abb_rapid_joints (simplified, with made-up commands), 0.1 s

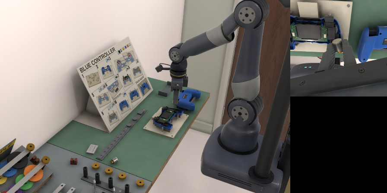R joints 8 12 113 0 55 -28, 359 -40 82, -1 0 -100, 34 -94 -1, 18. Torso joints 459. Base. Camera -60 1180 858, 36 -78 -51, -90 -44 4
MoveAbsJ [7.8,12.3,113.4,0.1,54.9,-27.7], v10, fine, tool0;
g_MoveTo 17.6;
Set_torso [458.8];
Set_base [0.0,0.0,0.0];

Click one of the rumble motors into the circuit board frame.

MoveAbsJ [7.0,10.5,115.5,0.3,54.5,-12.5], v100, fine, tool0;
g_MoveTo 8.4;
Set_base [-0.1,0.2,0.0];
